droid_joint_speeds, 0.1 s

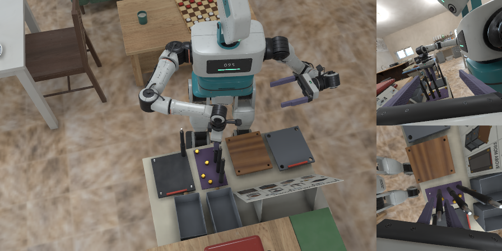R joints 98 25 -92 102 -83 90 0, 424 -67 184, 0 0 -100, 97 -23 0, 32. L joints -15 32 48 132 -46 91 -56, 264 216 334, 20 -98 -7, -96 -18 -19, 128. Torso joints 337. Base. Camera 1310 -186 1819, -52 -1 -85, 4 100 -3

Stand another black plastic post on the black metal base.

[0.00, 0.00, 0.00, 0.00, 0.00, 0.00, 0.00, 0.77, 0.00, 0.00, 0.00, 0.00, 0.00, 0.00, 0.00, 0.00, 0.000, 0.000, 0.000, 0.00]
